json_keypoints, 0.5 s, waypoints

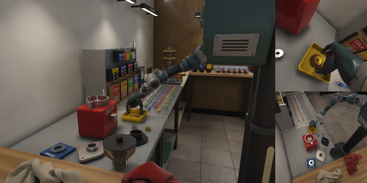R 476 -358 760, 1 0 -100, 100 0 1, 39, tips 14 10 124, 15 84 125, 6 44 63, -10 42 56, -22 42 51. Base. Camera 101 677 1167, 31 -92 -25, -95 -32 -1
{"arm": {"points": [475.0, -358.5, 879.7, 446.8, -358.3, 759.3, 506.1, -358.6, 760.0], "thumb": [14.0, 9.9, 124.2], "index": [14.5, 83.9, 125.3], "middle": [6.2, 44.4, 63.3], "ring": [-10.3, 42.1, 56.4], "little": [-21.8, 41.6, 51.2]}, "base": [0.0, 0.0, 0.000]}

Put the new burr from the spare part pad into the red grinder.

{"arm": {"points": [476.2, -355.7, 911.0, 445.7, -355.4, 790.7, 509.2, -355.7, 791.3], "thumb": [15.0, 6.6, 124.3], "index": [14.6, 87.1, 125.3], "middle": [6.2, 43.3, 73.0], "ring": [-10.3, 40.1, 62.4], "little": [-21.5, 39.8, 57.0]}, "base": [0.2, 0.0, 0.000]}
